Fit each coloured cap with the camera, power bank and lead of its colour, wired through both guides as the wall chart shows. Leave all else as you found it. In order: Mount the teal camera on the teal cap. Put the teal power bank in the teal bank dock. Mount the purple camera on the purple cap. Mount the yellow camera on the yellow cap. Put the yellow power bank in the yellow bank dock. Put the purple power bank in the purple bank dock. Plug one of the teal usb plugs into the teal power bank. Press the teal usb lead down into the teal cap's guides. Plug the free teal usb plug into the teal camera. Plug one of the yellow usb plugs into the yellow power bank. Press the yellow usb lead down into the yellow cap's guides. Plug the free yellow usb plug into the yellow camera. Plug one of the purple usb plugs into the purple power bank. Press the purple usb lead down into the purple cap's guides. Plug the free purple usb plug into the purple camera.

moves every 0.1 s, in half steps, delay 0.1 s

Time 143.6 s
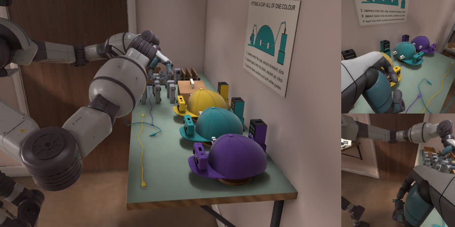C524 R440596509451587496491500600000t524544633i527570636m509556579e431592390 L483607582473582450412500548010t524463633i526420635m509446593e374591655

L512548413500540500500e576532446
L510548413500540500500e576528442
L509548414500540500500e577528438
L510550413500540500500e576528431
L512548413500540500500
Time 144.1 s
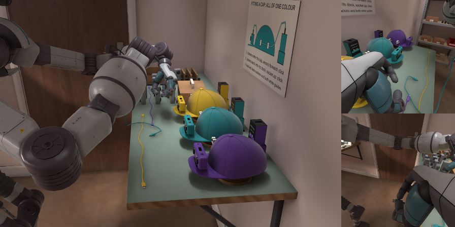C524 R440596509451587496491500600000t524544633i527570636m509556579e431592390 L485619561457582462434500575010t524463633i526420635m509446593e392599640

L512548413502540498500
L510550413502540498500
L508548412500538500500
L506542422500534500500
L505536434500530500500
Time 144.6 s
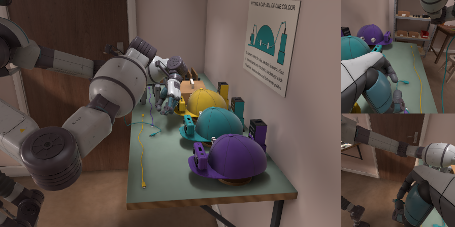C524 R440596508451587496491500600000t524544633i527570636m509556579e431592390 L487633538446582480466500594010t524463633i526420635m509446593e409604619

L504524454502522498500e537498452
L502518468502516500500e525496467
L502508486
L501504494
hold
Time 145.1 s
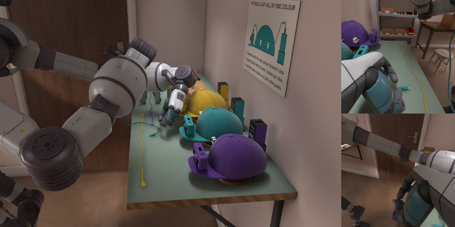C524 R440596508451587496491500600000t524544633i527570636m509556579e431592390 L487637531444582487477500597010t524463633i526420635m509446593e415604611

hold
hold
L487510490t500498500i500502500
L474520480498502498500t501499500i500502499m500500499
L467526475498504498500t501500500i500501500m499500500
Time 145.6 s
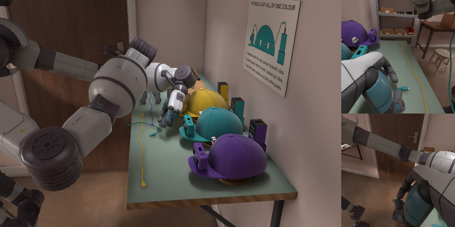C524 R440596509451587496491500600000t524544633i527570636m509556579e431592390 L485638529444582487478500597008t524462633i526421635m509446593e414606612

L469524478i500501500m499500500
L474524480500502500500t500497499i500504499m500500498
L480526483t500501500i500501500m501500500
L487522490500502500500t500499500i500499500
L493518495t500500501
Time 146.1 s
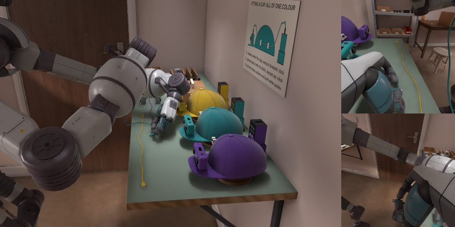C524 R440596509451587496491500600000t524544633i527570636m509556579e431592390 L479644525445582488480500598007t524462633i526423635m509446592e411610612

L498514498
L500512500
L500506500
hold
hold
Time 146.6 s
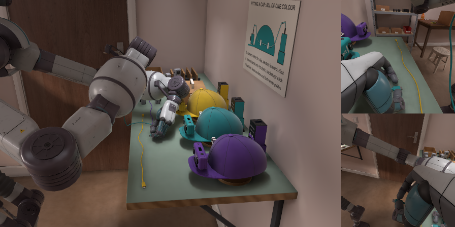C524 R440596509451587496491500600000t524544633i527570636m509556579e431592390 L479647525444582488480500598008t525462633i526421635m509446593e411611612

hold
hold
Lt499496500i500503500
Lt500495500i501505501
Lt500495500
Li500505500
